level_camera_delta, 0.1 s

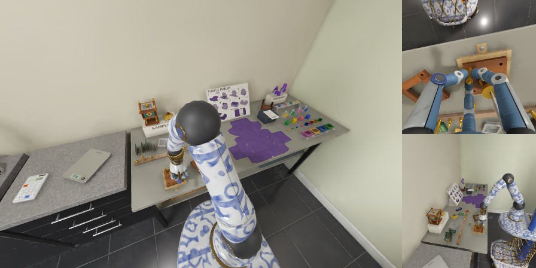R -114 701 371, 1 100 -2, -94 1 34, 7, tips 0 -11 146, 11 6 146, -10 6 146. Base. Camera 759, 0 70 71, 100 0 0

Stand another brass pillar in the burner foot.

R500501500500500500502t500498500i501501500m499501500
